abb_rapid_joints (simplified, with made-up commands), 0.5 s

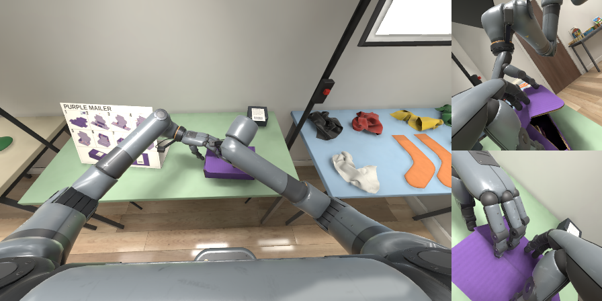R joints 27 24 -45 117 15 -100 54, 497 -41 151, -17 -3 -98, 98 5 -18, 83, tips 17 -3 124, 28 97 125, 6 97 125, -17 97 121. L joints 32 40 -31 90 114 -75 -69, 506 56 140, -16 -47 -87, 13 86 -49, 70, tips 17 -3 124, 28 -90 124, 6 -90 125, -16 -90 121. Torso joints 653. Base. Head -1 52. Camera 125 -2 661, 62 -1 -79, -2 -100 0
T_ROB_R: MoveAbsJ [26.7,23.6,-45.0,117.1,14.6,-99.9,54.0], v10, fine, tool0;
T_ROB_R: g_MoveTo 83.4;
T_ROB_R: Set_thumb [17.0,-3.0,123.9];
T_ROB_R: Set_index [28.1,96.6,124.7];
T_ROB_R: Set_middle [5.6,97.1,124.7];
T_ROB_R: Set_ring [-17.1,96.9,121.1];
T_ROB_L: MoveAbsJ [32.0,40.1,-30.6,90.5,113.6,-75.2,-69.4], v10, fine, tool0;
T_ROB_L: g_MoveTo 70.2;
T_ROB_L: Set_thumb [16.8,-3.2,123.6];
T_ROB_L: Set_index [27.5,-89.8,124.3];
T_ROB_L: Set_middle [5.6,-90.0,124.8];
T_ROB_L: Set_ring [-16.5,-90.1,121.3];
Set_torso [653.2];
Set_base [0.0,0.0,0.0];
Set_head [-1.4,52.0];

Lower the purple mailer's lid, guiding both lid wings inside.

T_ROB_R: MoveAbsJ [26.7,23.6,-45.0,117.0,14.6,-99.9,54.0], v10, fine, tool0;
T_ROB_R: g_MoveTo 83.2;
T_ROB_R: Set_thumb [17.1,-3.5,124.0];
T_ROB_R: Set_index [28.2,96.1,124.7];
T_ROB_R: Set_middle [5.6,96.7,124.3];
T_ROB_R: Set_ring [-17.5,96.7,121.2];
T_ROB_L: MoveAbsJ [34.1,42.3,-29.8,90.5,113.4,-75.7,-66.8], v80, fine, tool0;
T_ROB_L: g_MoveTo 74.1;
T_ROB_L: Set_thumb [16.8,-1.7,123.6];
T_ROB_L: Set_index [27.5,-91.2,125.2];
T_ROB_L: Set_middle [5.6,-92.1,124.8];
T_ROB_L: Set_ring [-16.5,-92.2,121.3];
Set_head [-1.6,52.0];
